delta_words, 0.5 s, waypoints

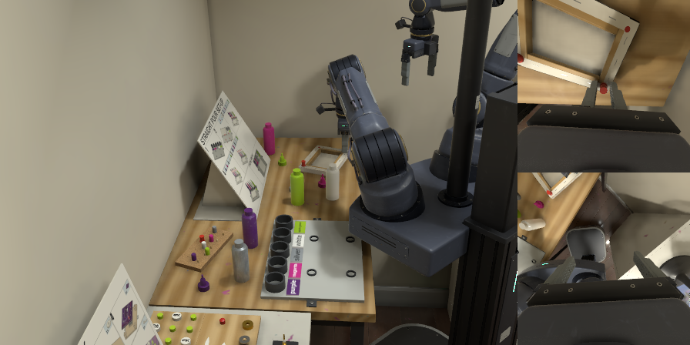R 454 620 1710, 0 100 0, 79 0 61, 110. L 253 917 1848, 0 100 0, 18 0 98, 23. Base. Camera 951, -3 48 88, 100 6 0

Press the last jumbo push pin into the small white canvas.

R tipaway 0 L left 2 up 19 near 7 tipaway 0 B500500500
